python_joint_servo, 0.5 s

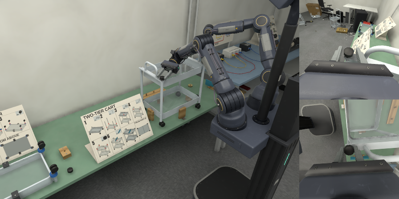R joints 1 37 28 81 144 -78 -55, 516 -121 1100, 0 0 -100, 100 1 0, 31. L joints -25 57 -17 71 121 -104 133, 519 268 1103, -24 90 -38, 97 26 0, 44. Torso joints 586. Base. Camera -480 1123 1791, 67 -51 -55, -61 -80 -1
right.servo_j([0.012, 0.641, 0.488, 1.407, 2.521, -1.353, -0.967])
right.gripper.move(0.031)
left.servo_j([-0.434, 0.993, -0.290, 1.242, 2.109, -1.813, 2.322])
left.gripper.move(0.044)
torso.move(0.586)
base.move(0.000, 0.000, 0.000)

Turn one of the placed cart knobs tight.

right.servo_j([0.012, 0.642, 0.487, 1.410, 2.519, -1.349, -0.965])
right.gripper.move(0.000)
left.servo_j([-0.384, 0.865, -0.218, 1.283, 2.205, -1.697, 2.307])
